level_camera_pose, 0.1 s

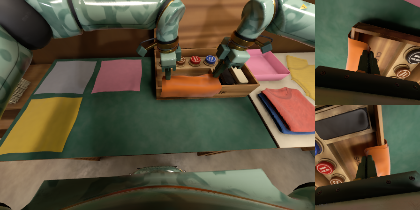R 248 320 337, -10 99 -1, 4 -1 -100, 2. L 43 322 327, 10 99 -1, -3 1 100, 4. Base. Head -3 60. Camera 1198, 0 87 50, 100 0 0
R562580334490599499504499400002 L511580332510599499497501600004 B500500500 E500500

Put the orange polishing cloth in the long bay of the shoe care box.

R562582339490599499504499400000 L511583336510599499497501600005
